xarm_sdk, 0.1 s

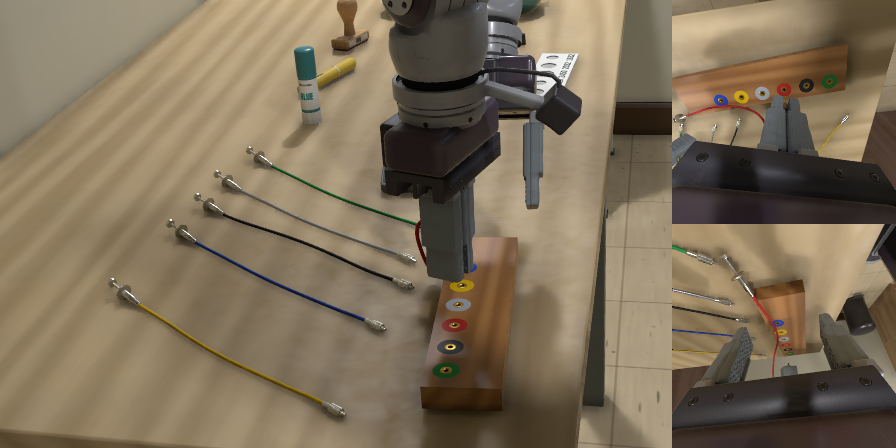R 486 -180 67, -13 53 -84, -97 -24 0, 78. L 465 -35 80, 1 0 -100, 13 99 0, 6. Camera 189 667 489, 42 -79 -44, -90 -42 -10
right.set_servo_cartesian([486.2, -180.0, 67.5, -179.7, 33.0, -75.9])
right.set_gripper_position(706)
left.set_servo_cartesian([464.6, -35.5, 80.4, 179.9, 0.5, 172.3])
left.set_gripper_position(52)

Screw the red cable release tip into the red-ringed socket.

right.set_servo_cartesian([484.2, -171.9, 43.1, -179.8, 33.1, -75.9])
right.set_gripper_position(694)
left.set_servo_cartesian([464.7, -35.4, 80.3, 179.9, 0.5, 172.3])
left.set_gripper_position(2)
